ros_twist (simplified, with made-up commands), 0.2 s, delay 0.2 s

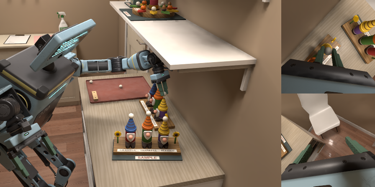R 367 -471 267, 55 -14 -82, -25 -97 0, 110. L 670 292 198, 36 -21 -91, -50 -86 0, 25. Base. Camera 840 -1062 920, -20 86 -48, 97 25 5

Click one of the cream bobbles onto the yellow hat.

right_twist: {linear: {x: 0.000, y: 0.000, z: 0.000}, angular: {x: 0.00, y: 0.00, z: 0.00}}
right_gripper: {position: 0.110}
left_twist: {linear: {x: 0.000, y: -0.001, z: -0.026}, angular: {x: 0.00, y: 0.00, z: 0.00}}
left_gripper: {position: 0.016}
cmd_vel: {linear: {x: 0.000, y: 0.000}, angular: {z: 0.00}}
